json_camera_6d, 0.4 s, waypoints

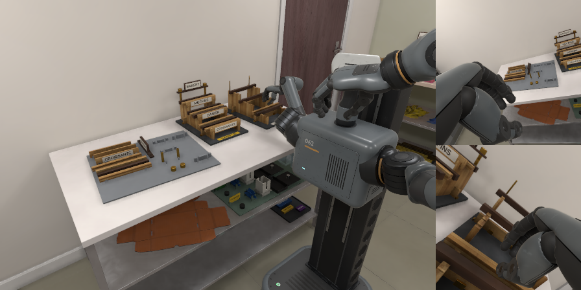R 298 -265 1728, -24 68 69, -63 -65 43, 18, tips 16 30 123, 25 64 125, 6 64 124, -14 64 121. L 256 -77 606, -1 62 79, 84 44 -33, 29, tips 17 -24 123, 26 -70 125, 6 -70 124, -15 -70 121. Base. Camera 728, -3 -88 -48
{"right": {"position": [0.298, -0.265, 1.728], "rotation": [-0.742, 0.331, -0.583, -0.627, -0.651, 0.428], "gripper": 0.018, "thumb": [0.016, 0.030, 0.123], "index": [0.025, 0.064, 0.125], "middle": [0.006, 0.064, 0.124], "ring": [-0.014, 0.064, 0.121]}, "left": {"position": [0.256, -0.077, 0.606], "rotation": [0.548, -0.653, 0.522, 0.836, 0.439, -0.328], "gripper": 0.029, "thumb": [0.017, -0.024, 0.123], "index": [0.026, -0.070, 0.125], "middle": [0.006, -0.070, 0.124], "ring": [-0.015, -0.070, 0.121]}, "base": [0.000, 0.000, 0.000]}

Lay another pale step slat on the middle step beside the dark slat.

{"right": {"position": [0.171, -0.276, 1.657], "rotation": [-0.698, 0.381, -0.606, -0.685, -0.602, 0.410], "gripper": 0.017, "thumb": [0.016, 0.029, 0.123], "index": [0.025, 0.064, 0.125], "middle": [0.006, 0.064, 0.124], "ring": [-0.014, 0.064, 0.121]}, "left": {"position": [0.255, -0.077, 0.606], "rotation": [0.548, -0.652, 0.523, 0.836, 0.440, -0.328], "gripper": 0.029, "thumb": [0.017, -0.024, 0.123], "index": [0.025, -0.069, 0.125], "middle": [0.006, -0.070, 0.124], "ring": [-0.014, -0.071, 0.121]}, "base": [0.000, 0.000, 0.000]}
